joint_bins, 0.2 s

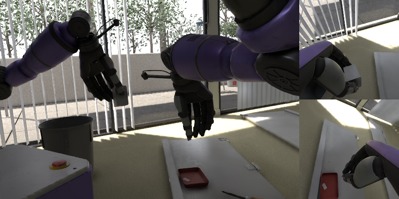R joints 67 34 -60 104 22 -80 52, 828 -232 220, -9 -10 -99, 99 6 -10, 0, tips 26 73 216, 37 91 219, 7 89 218, -22 88 213, -48 91 191. L joints 66 20 -54 121 12 -115 123, 774 96 392, 24 -41 -88, -54 -81 23, 54, tips 25 -40 218, 36 -119 219, 7 -121 219, -22 -115 213, -48 -118 191. Torso joints 10. Camera -57 -600 505, 84 53 -15, 53 -85 -6

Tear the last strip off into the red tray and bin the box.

126 127 126 125 127 132 127 1 128 128 128 128 128 128 128 128 128 128 128 128 128 128 128 147 138 110 128 152 124 148 60 128 128 128 128 128 128 128 128 128 128 128 128 128 128 128 129
